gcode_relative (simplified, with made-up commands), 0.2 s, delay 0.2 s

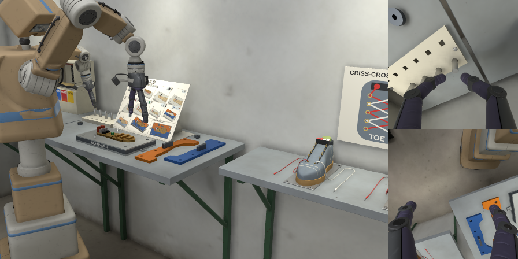R 328 -343 255, 0 0 -100, 0 100 0, 126, tips 0 -74 146, 0 74 147. L 419 643 87, 21 -2 -98, 11 99 0, 25, tips 0 21 146, 0 -21 147. Base. Camera -139 -1639 593, 45 85 -28, 88 -47 0

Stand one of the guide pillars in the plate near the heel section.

T1 G91 G1 X-0.3 Y-0.1 Z0.1
T2 G91 G1 X-0.3 Y0.3 Z0.1 A0.0 B0.0 C0.0 S25.7
